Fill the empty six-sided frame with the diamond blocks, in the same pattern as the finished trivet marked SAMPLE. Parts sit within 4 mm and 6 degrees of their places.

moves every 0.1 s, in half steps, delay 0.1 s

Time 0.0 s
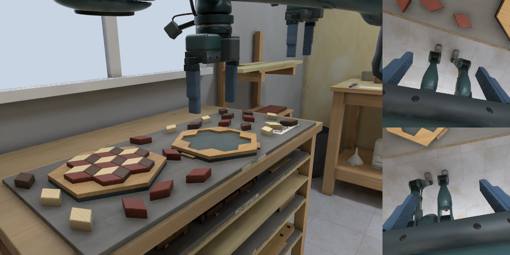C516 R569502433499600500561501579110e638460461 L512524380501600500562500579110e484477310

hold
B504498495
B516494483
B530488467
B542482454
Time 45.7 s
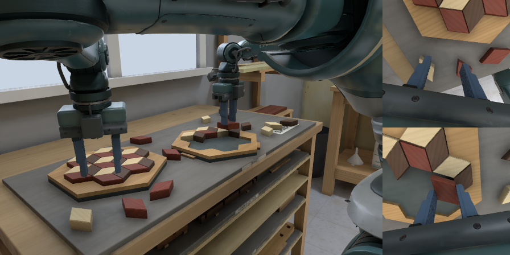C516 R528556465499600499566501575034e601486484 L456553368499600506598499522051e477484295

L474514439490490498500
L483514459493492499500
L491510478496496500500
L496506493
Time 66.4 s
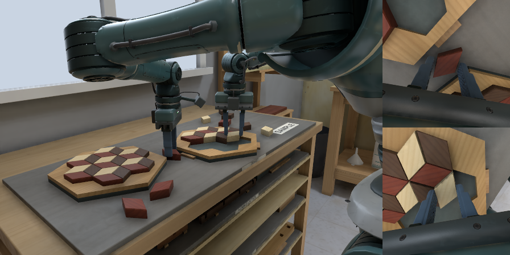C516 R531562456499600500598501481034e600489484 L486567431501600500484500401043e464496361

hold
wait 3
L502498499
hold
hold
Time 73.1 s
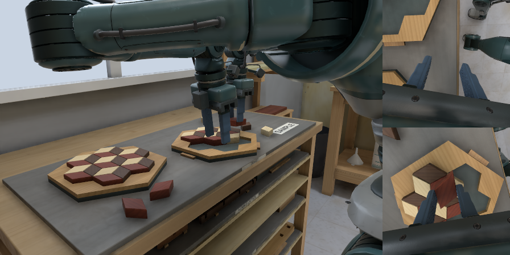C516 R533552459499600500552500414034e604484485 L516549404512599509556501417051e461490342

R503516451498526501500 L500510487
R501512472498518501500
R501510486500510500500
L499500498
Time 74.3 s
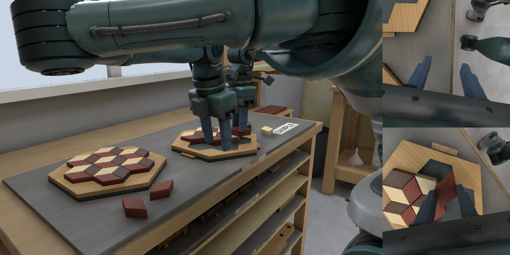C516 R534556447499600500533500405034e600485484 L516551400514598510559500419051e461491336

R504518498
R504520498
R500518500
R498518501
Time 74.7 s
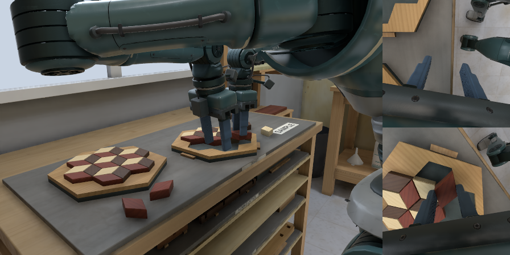C516 R535559447500600499533499405034e600487483 L516551400514598510559500419051e461491336

R498516501
R498512501
R500510500
R500506500
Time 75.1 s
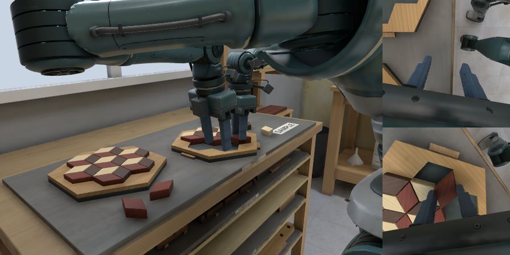C516 R534562447500600499533499405034e599489483 L516551400514598510559500419051e461491336

R500502500
hold
hold
R500500500500500500510
R500500500500500500506
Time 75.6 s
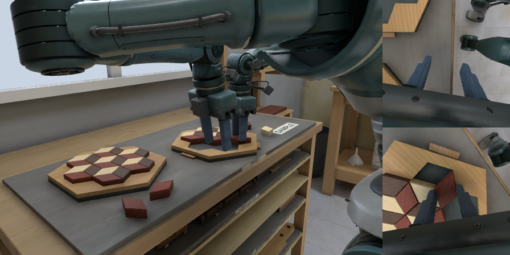C516 R534563447500600499533500405035e599489483 L516551400514598510559500419051e461491336

hold
hold
R500494500 L506500508
R500486500 L521500523
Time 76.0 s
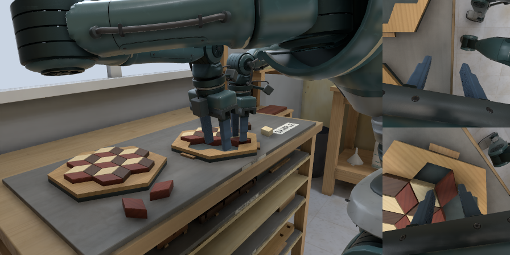C516 R534562447500600499533500405040e599489483 L516551401514598510559500419051e461491337

R503476505500502500500 L536500542
R507468517500506500500 L552500559
R514466535500510500510 L563500571
R523468556500514500500 L568502577
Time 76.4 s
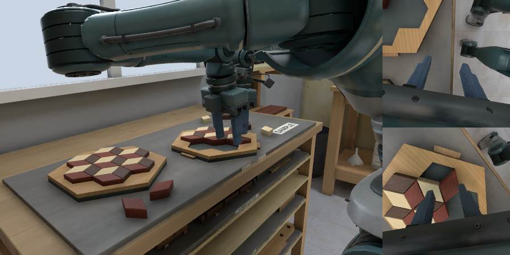C516 R535557450499600499530500405041e601487484 L525551410514598510559500419051e462493350

R531472576500516500500 L571502578
R536480590500516500500 L572500580
R537490596499518498500 L570500581
R539496599500518500500 L569500579
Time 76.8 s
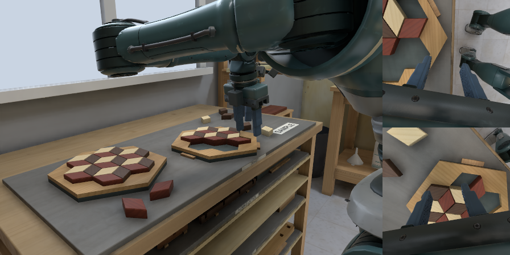C516 R543552470500600499516499401050e616484488 L542552430514599510559500419051e473496382

R540498601502516499500 L569500579
R539498599502516499500e545494503 L571500578e567496580
R538500598500518500500e538496503 L569500579
R539500599500518500500e537500501 L570502581
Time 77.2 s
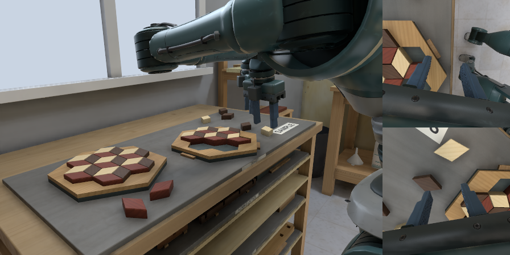C516 R550551489500600500505500400050e624483489 L556552445514599510559500419051e484497396

R541502598500518500500e530502500 L568504577
R541502598502516499500e516500501 L563508573
R538502598502516499500 L555508566
R535506592500518500500 L545512555
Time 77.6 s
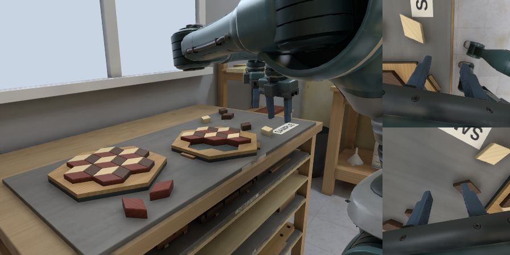C516 R559552511500600500492500400050e631483489 L571553461514599510559500419051e501497409

R531510581500518500500 L532514539
R527510567502516499500 L518514525
R519512549502512499500 L507510512
R511512528502508499500
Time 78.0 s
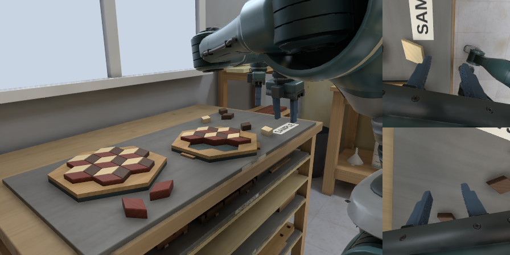C516 R566554528500600500479500402050e630485489 L577556469514599510559500419051e512498414

R504508512
R500504504
hold
R500500500
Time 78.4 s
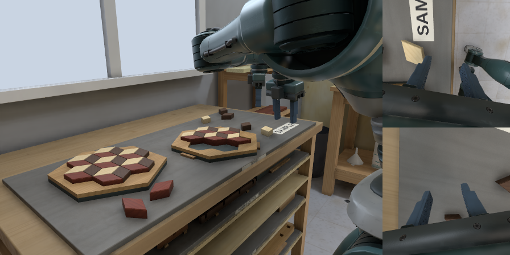C516 R567555531501600500477500403050e628486489 L577556469514598511559500419051e513498414

hold
B500498504
B501492512
B502487520
B503487520
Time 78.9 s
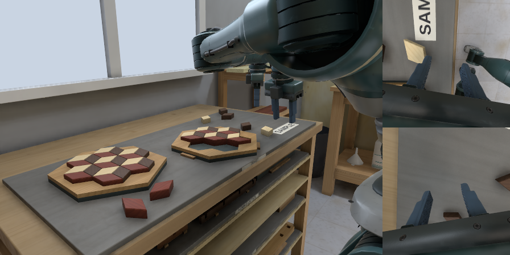C516 R563555532501600500480500402050e627486493 L576556471513598511561500421051e513498413

B502492512
B501494509
B501491515
B502487520
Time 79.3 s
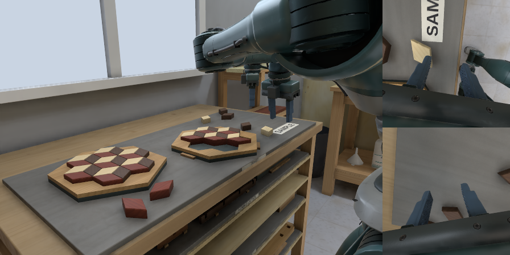C516 R560555533501600500484500401050e625486496 L574556472513598512564500423051e514498413

B502488517
B501493510
B500494510
B501490516
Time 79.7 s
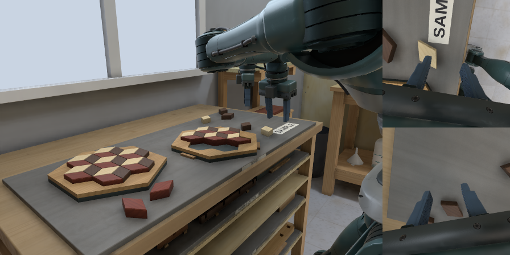C516 R556555535501600500488500401050e622486501 L572556475513598512567500426051e515498413

B501486520
B501490515
B500494509
B500493512
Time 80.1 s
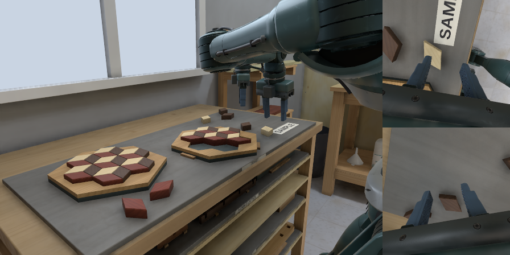C516 R551555536501600500493500400050e619486505 L571556477512599512571500430051e516498412

B501488519
B501487520
B500492512
B500494508
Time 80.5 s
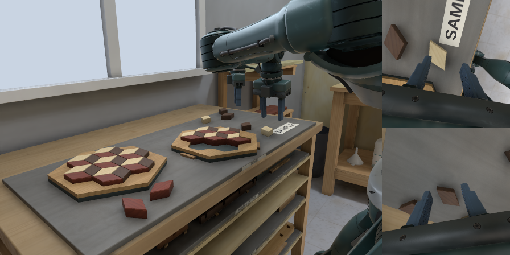C516 R546556537501600500498500400050e615486509 L569556479511599513574500433051e517498411

B500491513
B500487520
B500487519
B500493510
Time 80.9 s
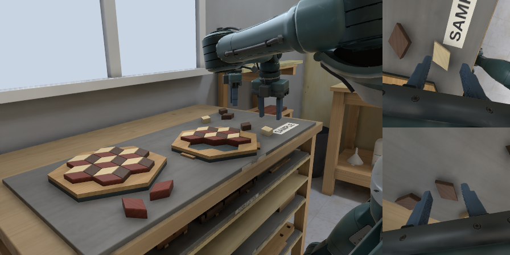C516 R542555538501600500502500400050e613486512 L567556480511598514577500437051e519498411

B500494509
B499490516
B499486521
B499489516
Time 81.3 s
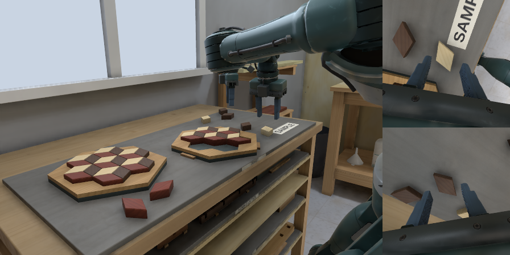C516 R538555537501600500506500400050e610486515 L566556481510598514580500440051e520498410

hold
hold
hold
hold
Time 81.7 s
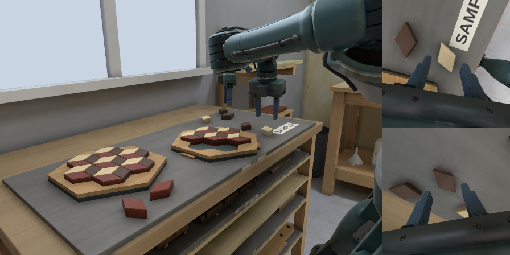C516 R537555538501600500508500400050e608486518 L565556482510598514581500441051e522498410

hold
hold
R500512500
R499524503
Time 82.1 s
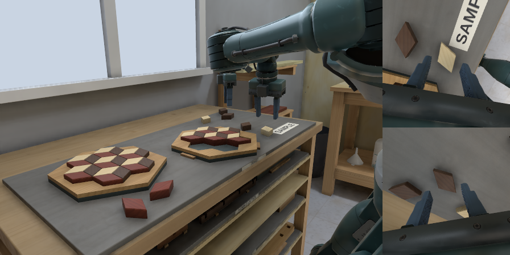C516 R537555538501600500508500400050e608486517 L565556482510598514581500441051e521498410

R499534503498498501500
R501536502
R500534500
R500530500
